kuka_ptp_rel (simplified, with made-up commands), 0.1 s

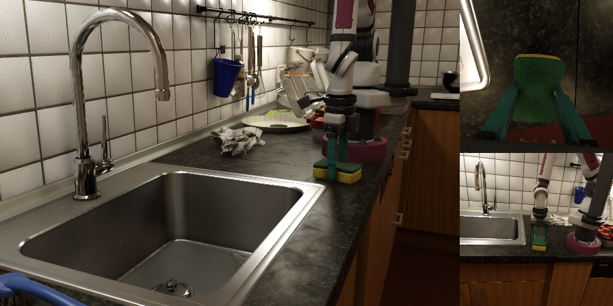R joints -45 30 141 -4 15 -83, 162 162 879, -6 -6 -100, -82 -56 8, 48. Camera 721 973 1164, -34 -91 -25, -94 35 0

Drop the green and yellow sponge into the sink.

PTP_REL {A1 0.32, A2 -2.20, A3 -0.25, A4 -0.78, A5 2.84, A6 -0.99}
GRIP(46.5)
